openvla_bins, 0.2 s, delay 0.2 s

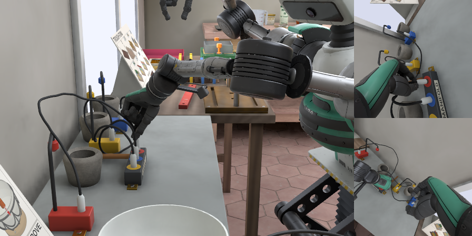R -3 -271 1248, 0 95 31, -98 6 -17, 16, tips 15 25 124, 16 68 126, 6 44 74, -10 41 66, -21 39 60. L -107 41 1218, -39 91 12, 37 28 -89, 0, tips 15 -39 124, 16 -55 126, 6 -44 72, -9 -40 63, -21 -39 57. Base. Camera 1343, -1 -95 -30

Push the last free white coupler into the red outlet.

128 128 128 128 128 128 41 128 128 128 128 128 128 128 128 128 128 128 128 128 128 128 129 131 129 128 128 128 0 129 124 125 129 132 125 128 128 126 127 128 126 128 128 127 128 128 128
